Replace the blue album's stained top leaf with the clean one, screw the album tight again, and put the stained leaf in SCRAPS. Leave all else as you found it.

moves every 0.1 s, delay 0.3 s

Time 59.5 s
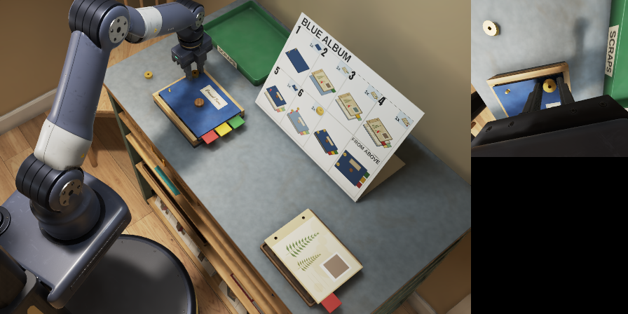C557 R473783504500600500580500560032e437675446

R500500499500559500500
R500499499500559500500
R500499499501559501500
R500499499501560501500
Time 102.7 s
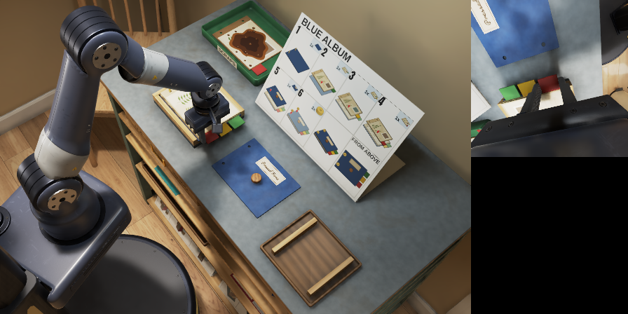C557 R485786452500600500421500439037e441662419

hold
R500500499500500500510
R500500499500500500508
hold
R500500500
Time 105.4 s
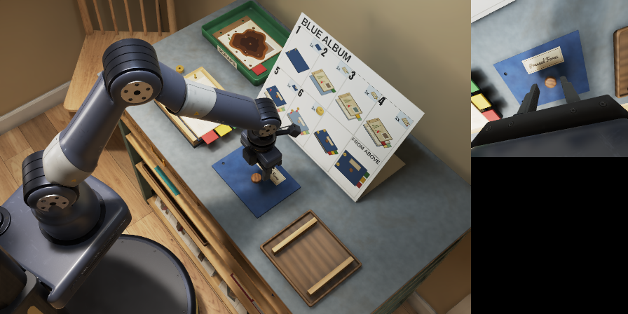C557 R519785424499600500559500419045e458669407

hold
hold
hold
R499499501
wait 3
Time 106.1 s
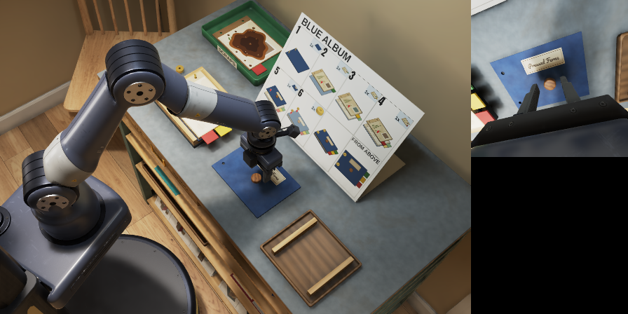C557 R519787424500600500561500421045e459670407

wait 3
R497507498500499500495
R494515497
R494517496
R495513497
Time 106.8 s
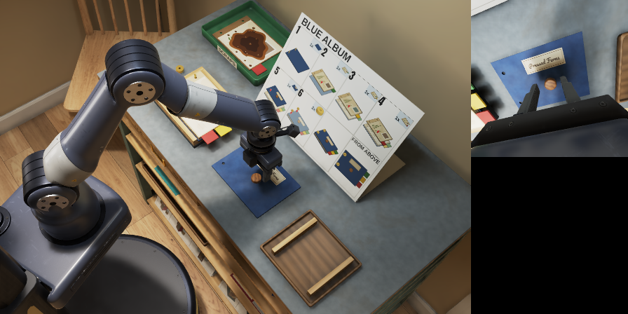C557 R519787424500600500561500421044e459670407

R497507498
hold
hold
R500500500500500500470
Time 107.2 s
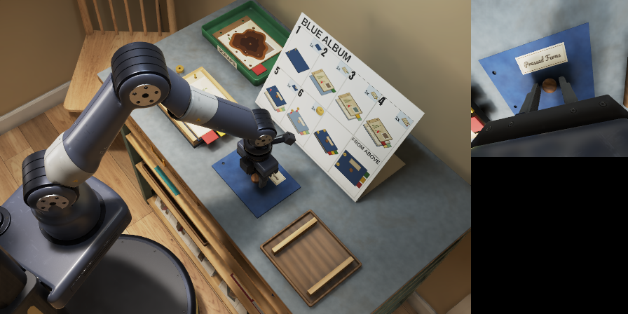C557 R516793423500600500562500421040e462672408

hold
hold
R499499500
hold
hold
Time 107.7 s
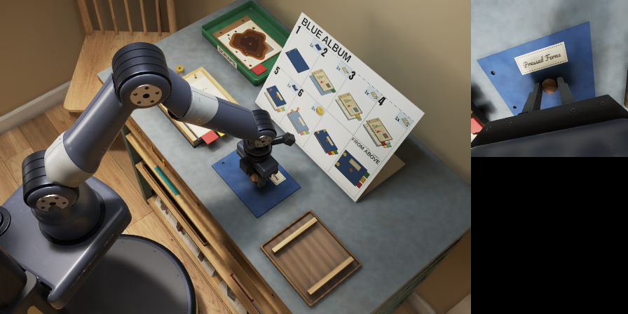C557 R516794423500600500562500421029e462672408

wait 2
R499489500
R499478500
R499470500
R499466500
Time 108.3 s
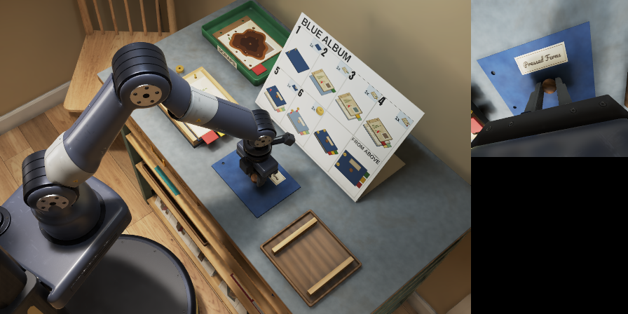C557 R516793423499600500562500421027e462672408

R496471505
R491481512
R484491521
R478497529
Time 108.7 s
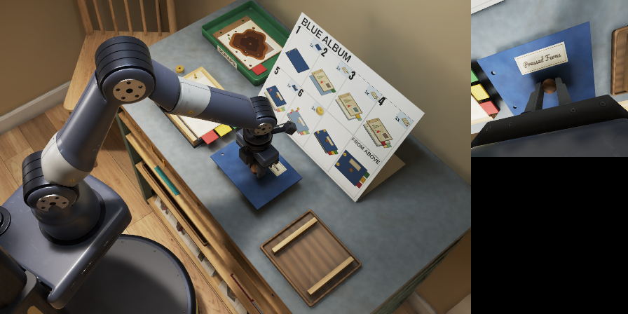C557 R516780423500600500562500421027e456667406

R473499537501500500500
R470499542
R468499545
R466499546
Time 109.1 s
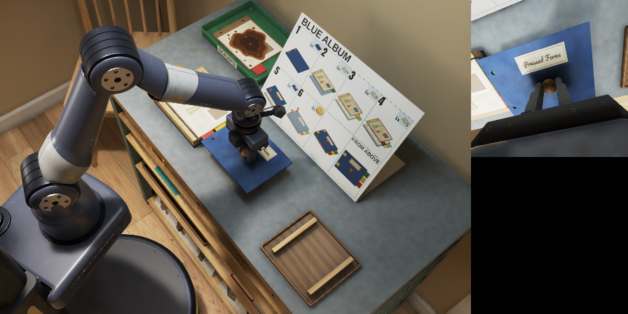C557 R509777433500600499562500421027e450664409

R467499545
R468499544
R468500543
R471499540
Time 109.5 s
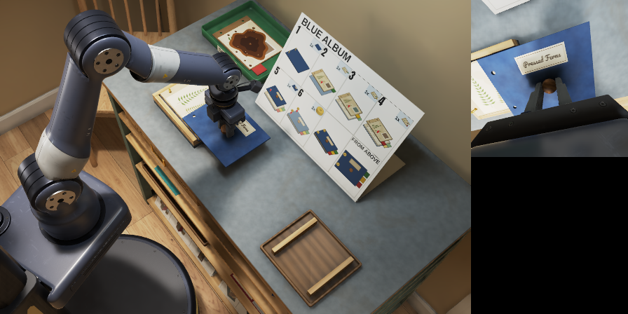C557 R495777453500600500562500421027e443662417

R476499533
R481500525
R488502516
R493504509
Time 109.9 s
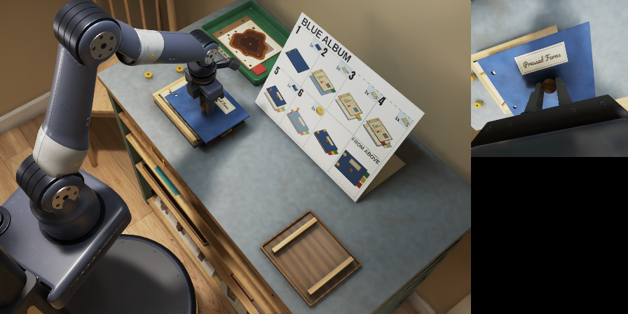C557 R481777471500600500562499421027e437662425

hold
R499500500
hold
hold
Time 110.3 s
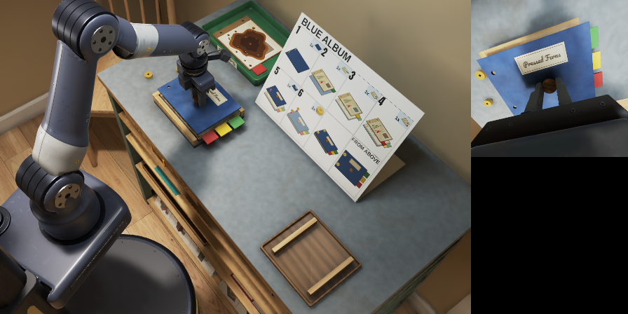C557 R477779477500600500562500421027e435664429

hold
hold
R501499499
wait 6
R500500499
R500502499
R500503499
R500504499
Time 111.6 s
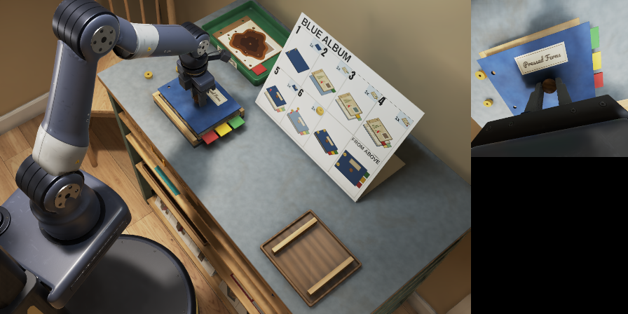C557 R477779477500600500562500421027e436664429

R499505499
R499505499
R500504500
R500504500
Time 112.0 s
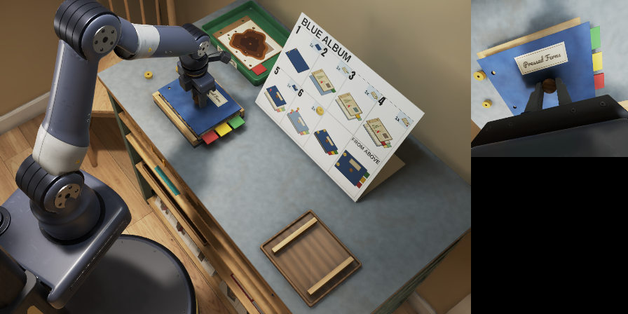C557 R477780477500600500562500421027e436664430

R500503499
hold
R500500499
hold
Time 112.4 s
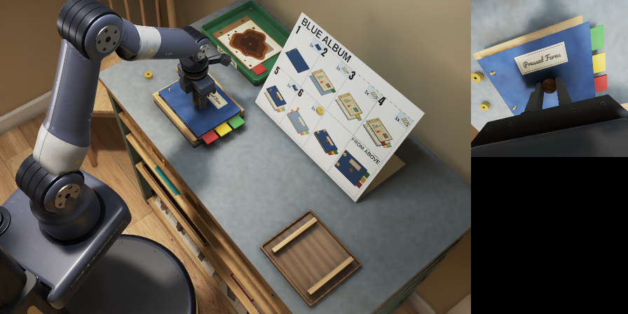C557 R477782477500600500562500421027e437665431

hold
R500500500500500500515
hold
hold
hold
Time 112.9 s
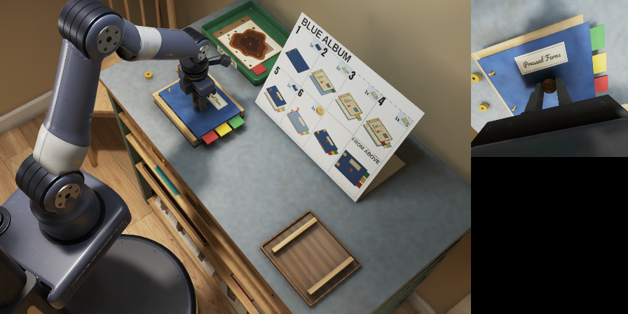C557 R477783477500600500562500421027e437665431

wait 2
R499493499
R499486500501499500496
R498484504501493500500
R496488509500484500500
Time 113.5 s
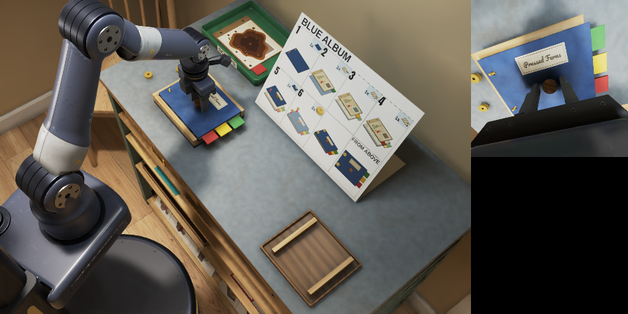C557 R477783477500600500562500421042e437666431

R492493519499469500500
R488497528499455500500
R485500535500450500500
R483500540501449500500
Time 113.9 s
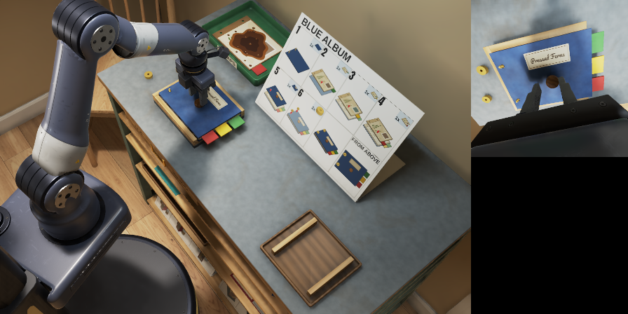C557 R476778479500600500570500429038e435664430

R482500542500447500500
R483499543500447499500
R483499542500448499500
R483500540500448500500
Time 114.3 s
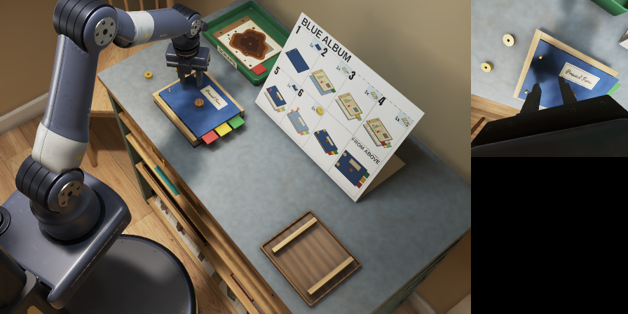C557 R470777494500600500600500492038e433667438

R486504533501447500500
R490510525501448500500
R494518514500448500500
R497524506500450500500
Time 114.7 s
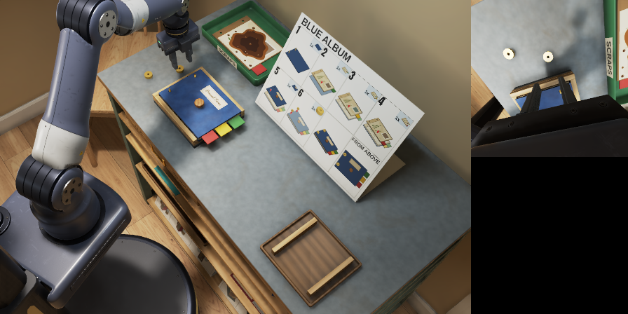C557 R462777512500600499575501566038e431674448

R499522502501461500500
R500516500501473500500
R500508498501486500500
R500502498
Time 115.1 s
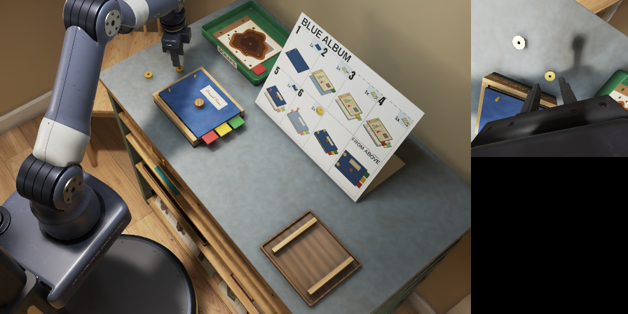C557 R459785520500600499507501600038e431681455

R500499499
hold
hold
hold
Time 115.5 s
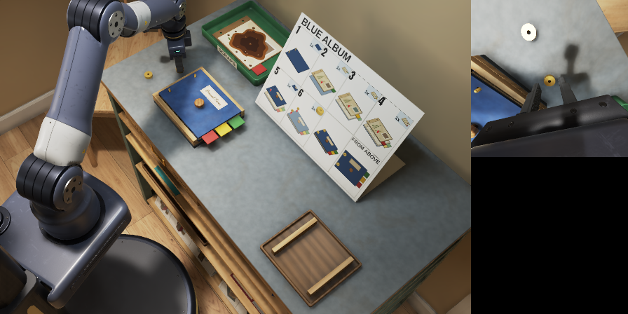C557 R459789520500600500482500598038e431683456

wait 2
R500505499500500500497
R500511499
R500513499
R500511498
hold
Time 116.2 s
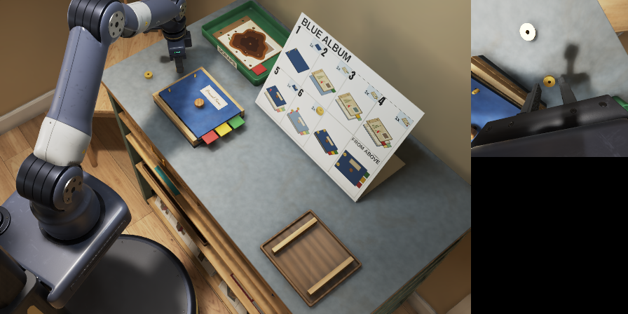C557 R459791520500600500482500598034e432683457

R500501499500500499500
R500499499
R500499499500500500478
hold
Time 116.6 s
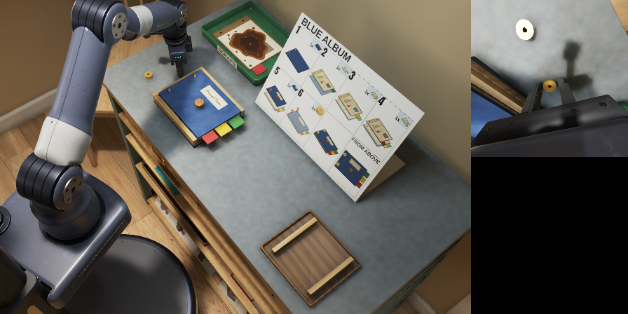C557 R459795520500600500482500598035e432685458

hold
hold
hold
hold
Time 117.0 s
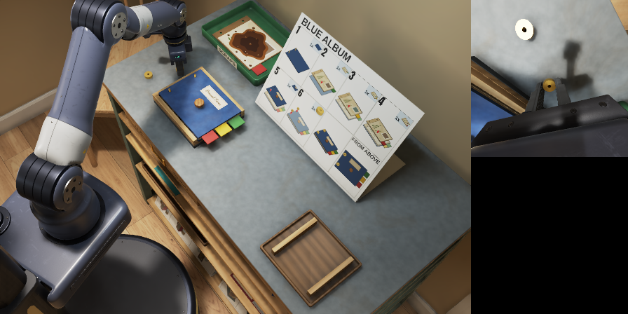C557 R459795520500600500482500598024e432685458

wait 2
R500491499500499500500
R500481499500498500500
R500472499500495500500
R500468498500491500500
R502470494500486500500
R505476489500483500500
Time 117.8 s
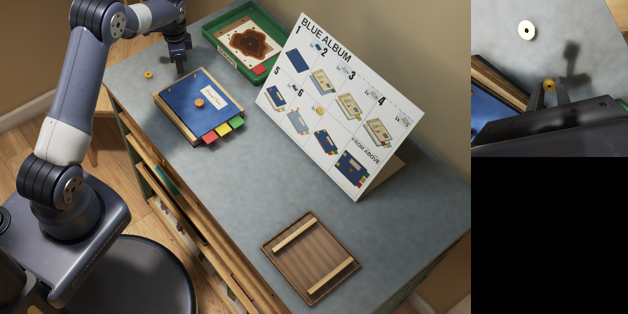C557 R459791520500600500481500598024e432684457

R510486480500481500500
R514494473500481500500
R516499471500483500500
R514500473500486500500
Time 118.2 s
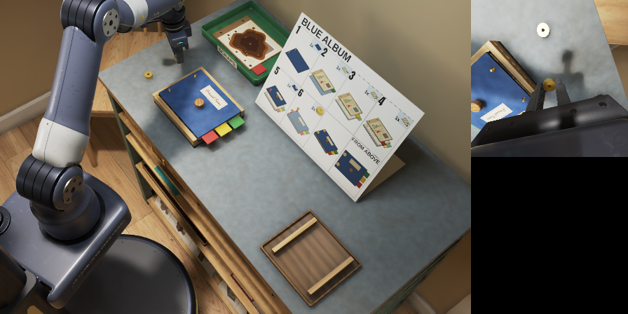C557 R460779518500600500462500593024e430677452

R511500478500490500500
R508500484499494499500
R504500491
R501499497500499500500
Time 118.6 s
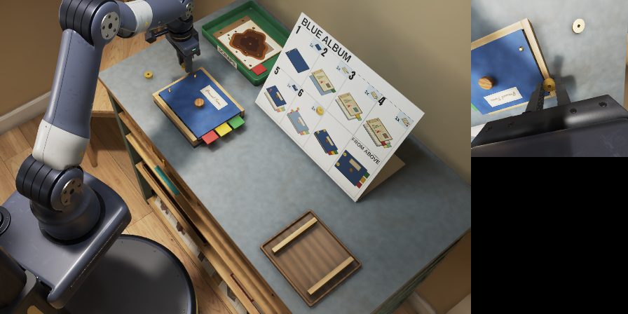C557 R467778507500600500440500580024e433673445

R500499499
hold
hold
hold
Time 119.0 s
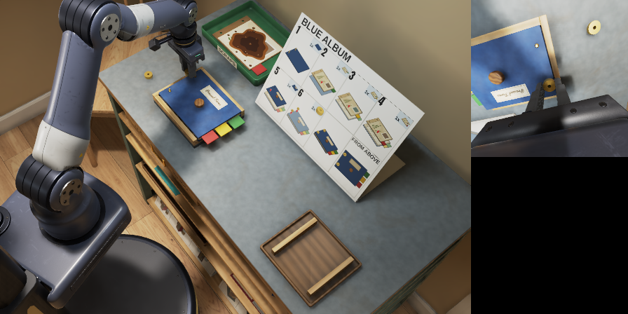C557 R469778503500600500435500576024e433671443

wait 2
R503500501
R507500502
R508501502
R507501501
R505502501
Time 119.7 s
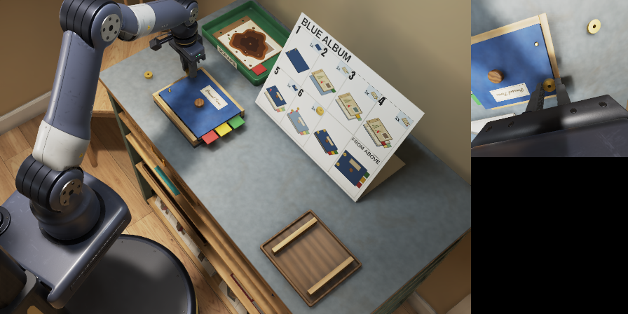C557 R470779503500600500435500576024e434672443

R503503500
R501503500
R500502499
R500503499
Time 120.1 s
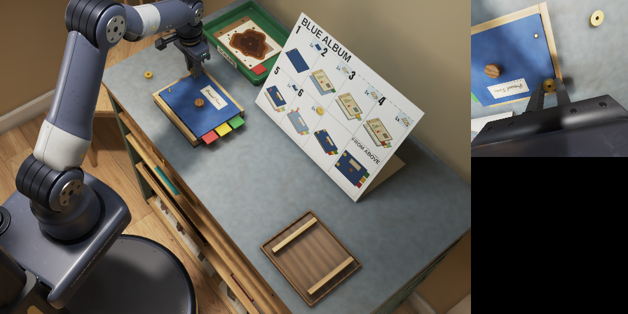C557 R472780504500600500435500576024e436673444

R500503499
R500503499
R500503499
hold
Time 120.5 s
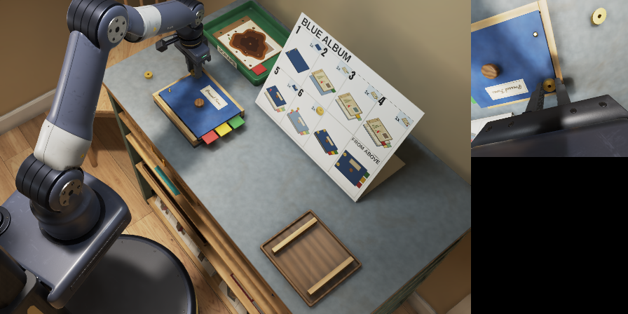C557 R473781504500600500435500576024e436674445

hold
R500500499500525500500
R500500499500550500500
R499500499500558500500
